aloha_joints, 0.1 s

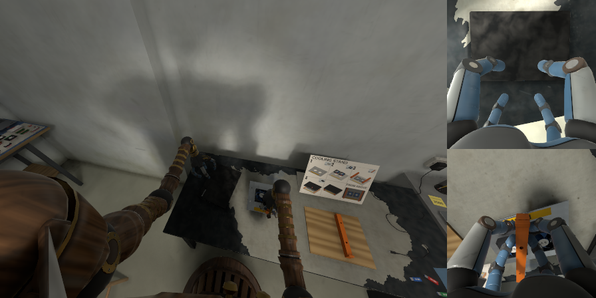R joints -10 0 2 102 -2 -99 -20, 546 -185 95, 5 -2 -100, 88 47 3, 31, tips 0 -26 177, 26 4 176, 4 25 177, -24 -3 177. L joints 29 30 -26 62 37 -97 29, 703 286 113, -9 -41 -91, -82 -48 30, 100, tips 0 60 179, 59 0 179, 0 -59 179, -59 0 179. Torso joints 507. Base. Camera 114 19 1051, 66 15 -74, 23 -97 0
[0.507, 0.529, -0.462, 1.076, 0.643, -1.686, 0.498, 0.51, 0.000, 0.060, 0.179, 0.059, 0.000, 0.179, 0.000, -0.059, 0.179, -0.059, 0.000, 0.179, -0.180, -0.004, 0.044, 1.776, -0.029, -1.722, -0.355, 0.16, 0.000, -0.026, 0.177, 0.026, 0.004, 0.176, 0.004, 0.025, 0.177, -0.024, -0.003, 0.177, 0.507, 0.000, 0.000, 0.000]

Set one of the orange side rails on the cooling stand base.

[0.507, 0.529, -0.462, 1.076, 0.644, -1.686, 0.497, 0.51, 0.000, 0.060, 0.179, 0.060, 0.000, 0.179, 0.000, -0.060, 0.179, -0.060, 0.000, 0.179, -0.235, 0.041, -0.013, 1.718, -0.020, -1.724, -0.472, 0.08, 0.001, -0.013, 0.170, 0.011, -0.012, 0.168, -0.011, 0.008, 0.168, -0.007, 0.012, 0.167, 0.507, 0.000, 0.000, 0.000]
